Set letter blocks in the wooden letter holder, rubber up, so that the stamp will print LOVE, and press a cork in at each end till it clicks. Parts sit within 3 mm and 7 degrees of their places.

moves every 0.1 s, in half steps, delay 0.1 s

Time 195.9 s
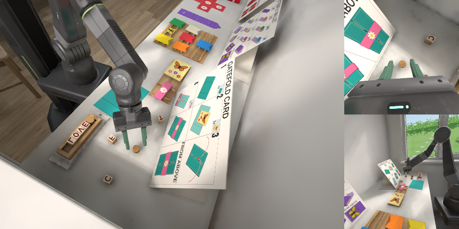C558 R493644301516584448404500470046e436542389

R499500503
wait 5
R499498503
hold
hold
R498498501
hold
R498500501
R500512496
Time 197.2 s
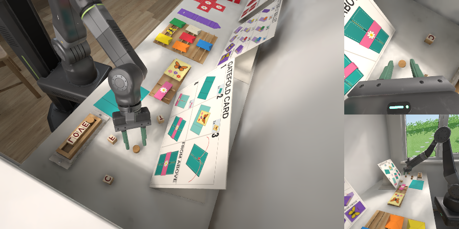C558 R492644301516584448404500470046e436542389

R501526491
R502530493
R499524498
R499514503
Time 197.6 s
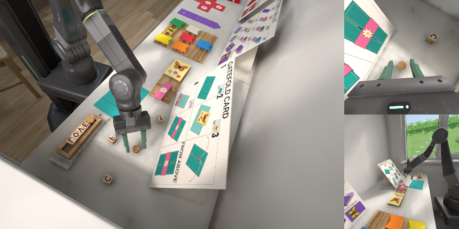C558 R493649299516584448404500470046e439543386

hold
hold
R500498500500500500466
hold
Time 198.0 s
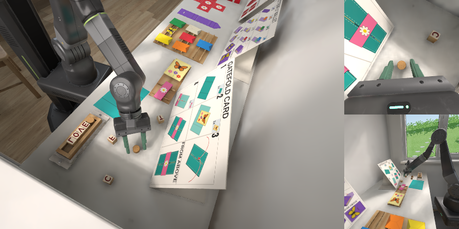C558 R493650300516584448404500470046e439544386

hold
R499498503
hold
hold
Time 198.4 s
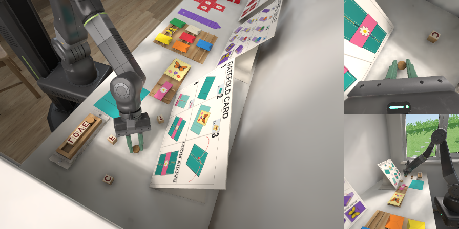C558 R493650300516584448404500470024e439544386

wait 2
R498480501
R498458501
R490432502500504500500
R477424500500510500500
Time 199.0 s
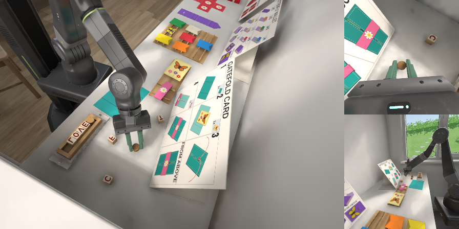C558 R491640299515584448404500472024e436542389

R445444497500520500500
R416474493500530500500
R403490492500536500500
R399496493500538500500
